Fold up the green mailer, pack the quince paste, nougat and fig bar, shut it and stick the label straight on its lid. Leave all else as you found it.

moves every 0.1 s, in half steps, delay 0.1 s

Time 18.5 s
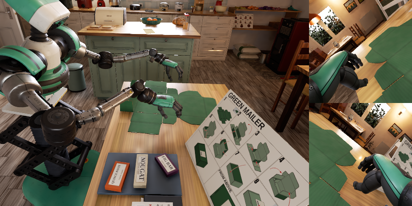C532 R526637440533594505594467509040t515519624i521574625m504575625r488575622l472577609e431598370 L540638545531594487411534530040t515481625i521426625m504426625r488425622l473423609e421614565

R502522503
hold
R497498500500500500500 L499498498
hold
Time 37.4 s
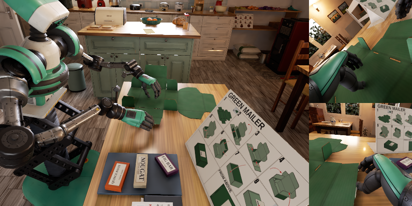C532 R494638437535581547592478468038t508522623i521574625m504575625r488575622l472577609e407601352 L502643502527595486418531549043t506484623i521426625m504426625r488425622l473423609e403621572

R511430566486492498500t517494502 Lt518503502
R516438583480490497500t516493502 L499520496t519503502
R518454593475490496500 Lt518503501
R519466597472488496500e587504585 Lt517503501
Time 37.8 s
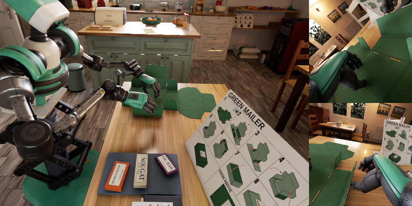C532 R496625452534586539594472478043t524516625i521574625m504575625r488575622l472577609e421602362 L502643503527595486418531548041t513482624i521426625m504426625r488425622l473423609e403621572

R519484600470486497500t503498500e583496590
R519500600470484497500t499499500
R515498568476486498500t497501500
R509474513488488497500t495502500
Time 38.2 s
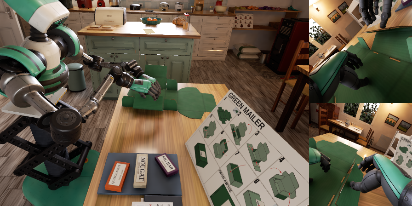C532 R499624470533591525594468494044t523515625i521574625m504575625r488575622l472577609e435602378 L502644503527595485418531548038t519480625i521426625m504426625r488425622l473423609e403621572

R505456466495490496500 Lt507506500
R503448450498490497500t495503499 Lt505507500
R506436471493484498500t495503499e496460471
R513416508484478499500e520446503 Lt502508501
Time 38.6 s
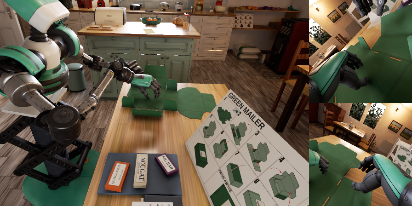C532 R500613463533591524594466504041t517518625i521574625m504575625r488575622l472577609e433596372 L502644502527595485418531548038t521479624i521426625m504426625r488425622l473423609e403622572

R506424528480472497500t498505500i500495500m500496500r500495500l500495500e525450517 Lt501508501
R481464521479468495500 Lt500508501
R462504505480468497500t500505500m500495500r500495500l500495500 Lt498508501
R454516499483468497500t500504500i500497500m500496500r500497500l500496500 Lt497509502
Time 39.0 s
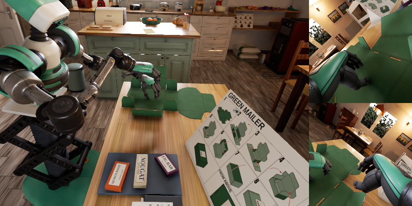C532 R497604467531594517589465528032t515523624i521569625m504571625r488570622l472572609e435589372 L502644502527595484418531548038t521479624i521426625m504426625r488425622l473423609e403622572

R456514500483466497500t500508499i500496500m500499500r500498500 Lt496509502
R454516501482466496500t500501500i500499500m500499500 Lt496509502
R455514503482466496500t500507498i500496499m500498499 Lt496510501
R455516503483468497500t500498500i500501500m500498500 Lt495510501
